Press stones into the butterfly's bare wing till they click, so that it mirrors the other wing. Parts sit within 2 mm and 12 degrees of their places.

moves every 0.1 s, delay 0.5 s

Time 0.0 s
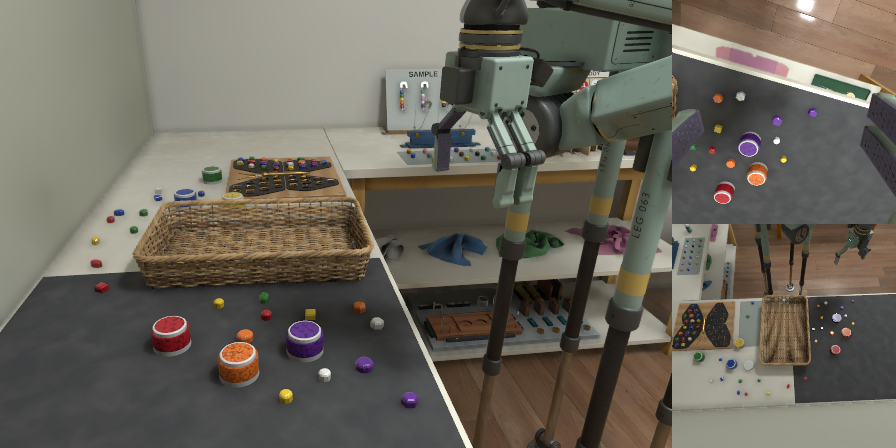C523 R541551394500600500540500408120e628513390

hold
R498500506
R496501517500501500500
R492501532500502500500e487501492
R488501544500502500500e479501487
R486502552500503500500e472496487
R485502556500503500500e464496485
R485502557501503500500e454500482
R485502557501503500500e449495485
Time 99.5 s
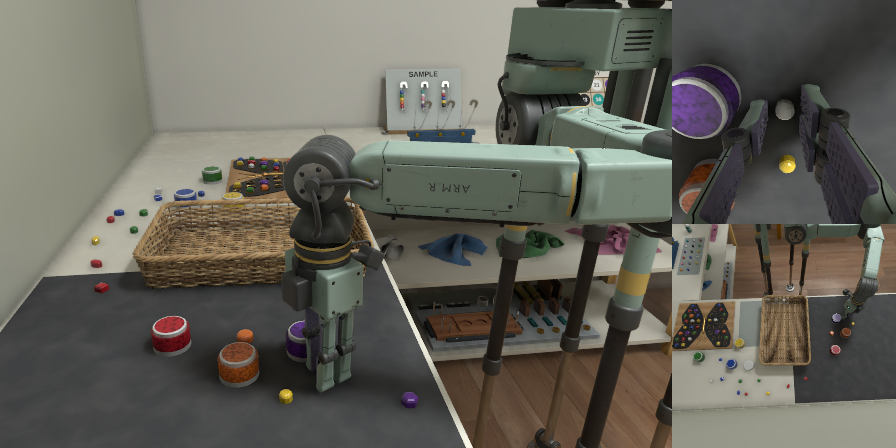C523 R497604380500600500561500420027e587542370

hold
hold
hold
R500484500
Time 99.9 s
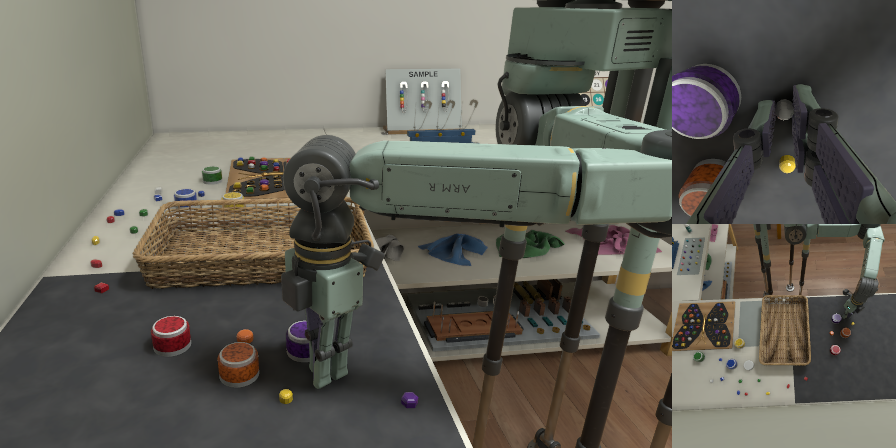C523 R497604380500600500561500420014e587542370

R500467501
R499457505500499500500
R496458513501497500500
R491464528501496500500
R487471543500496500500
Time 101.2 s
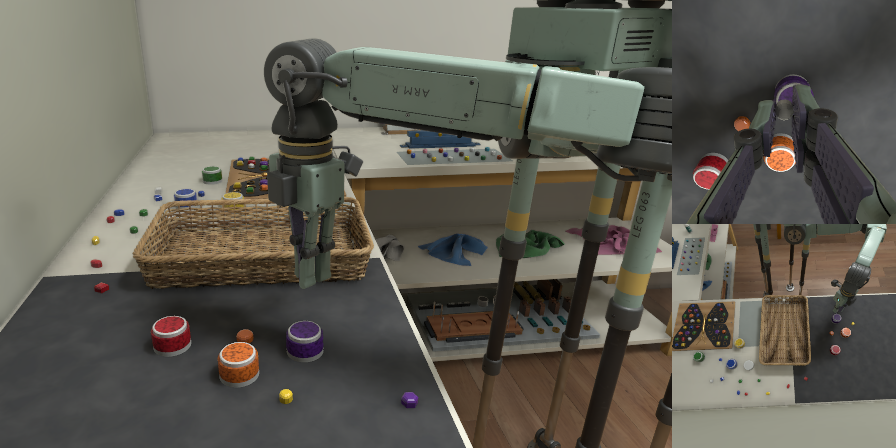C523 R491581403500600499567499425013e576527373

R484500557501495500500
R484500557501495500500
R484500557500496500500
R483500558500496501500
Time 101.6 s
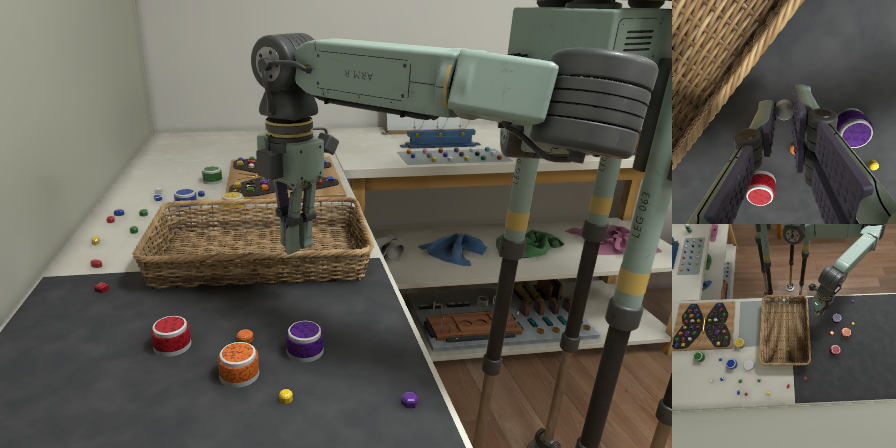C523 R484581426500600499571500430013e559524377

R483500558500496501500
R484500558501495501500
R484500558501495500500
R484500557501496500500
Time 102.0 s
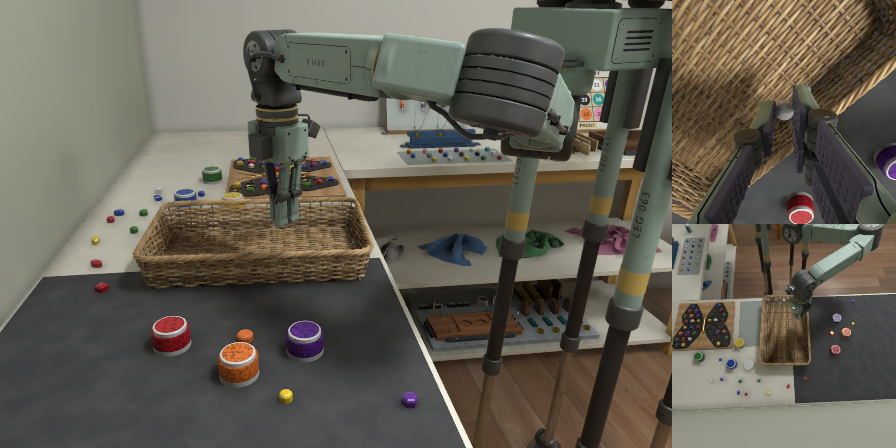C523 R477581453501600500576499435013e536520389

R484499558500496501500
R484500558500496501500
R483500557500495501500
R483500558501495501500
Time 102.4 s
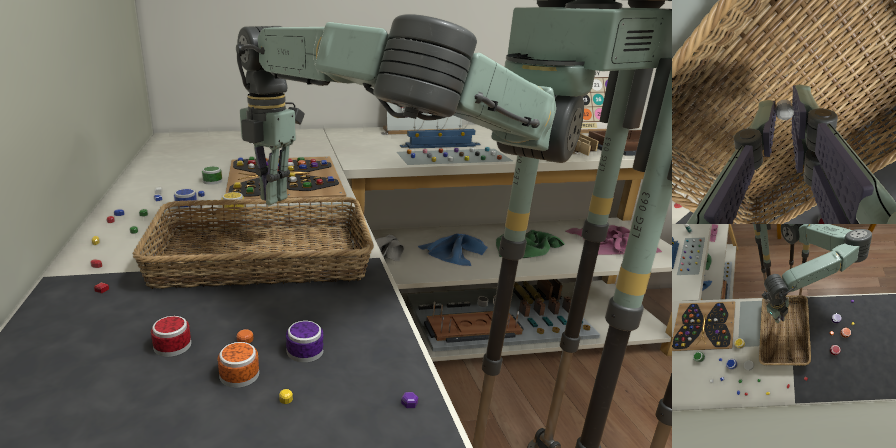C523 R470581477500600500580499441013e519518405

R484500557501496501500
R484500557501496501500
R483500557500496501500
R483501558500495501500
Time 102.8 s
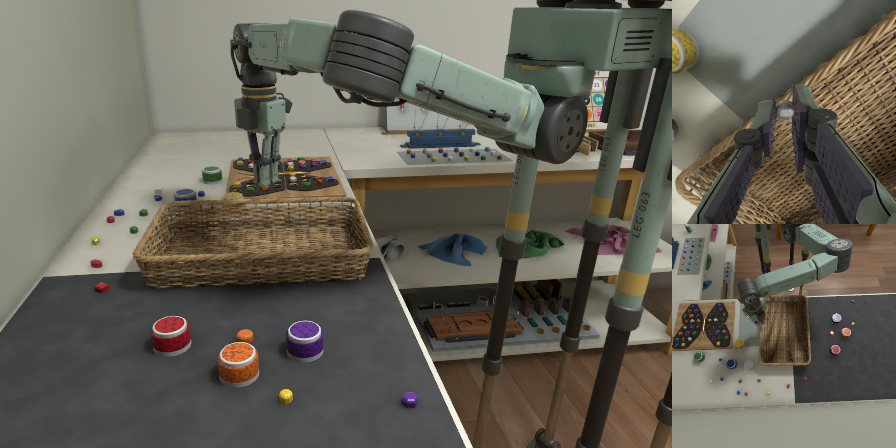C523 R464581501501600499584499445013e506518425

R484503557500495501500
R484508556501496501500
R485520548501496501500
R487532539501496501500
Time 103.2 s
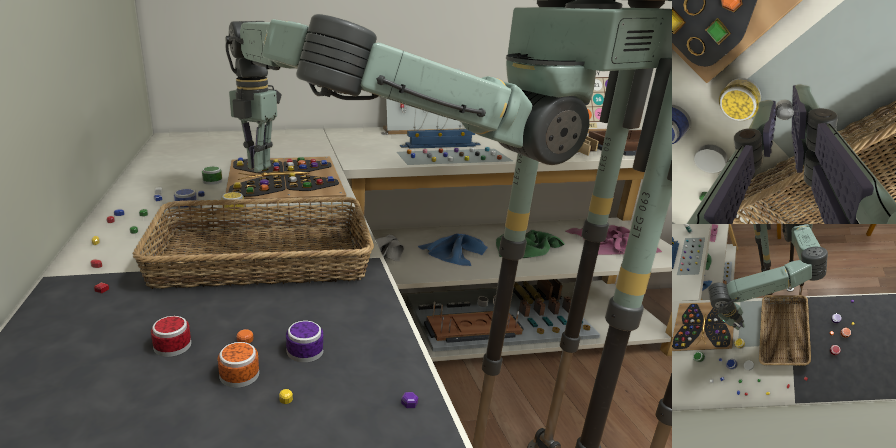C523 R458581522501600500587499450013e500520442

R492536524500496501500
R496530510500497501500
R498518501
hold
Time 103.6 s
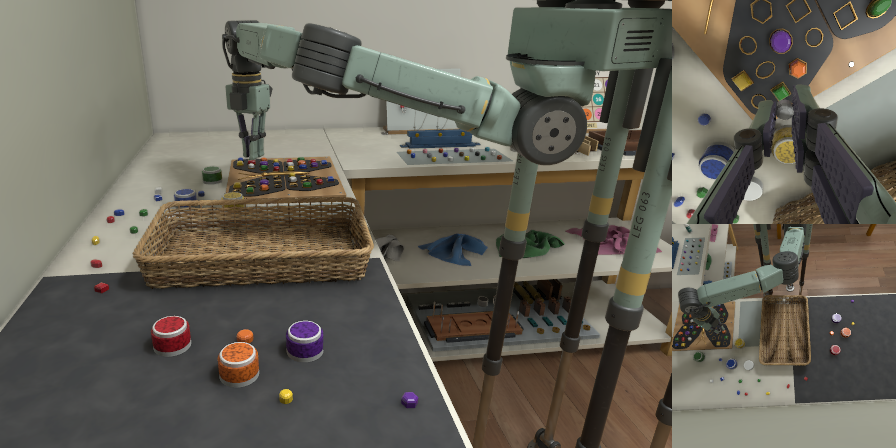C523 R452582546501600499590499456013e497524468

hold
R500500499
R500501499
R500506499
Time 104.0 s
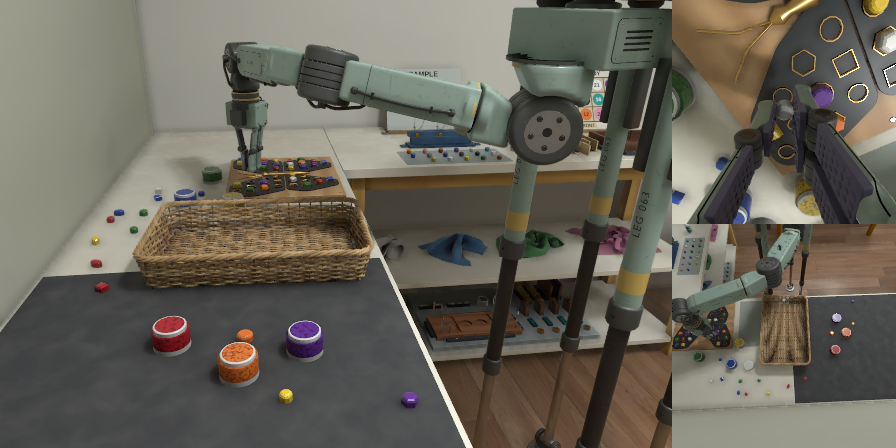C523 R448596557500600500592500461013e497533481

R500511499
R500511499
R500509500
R500510500
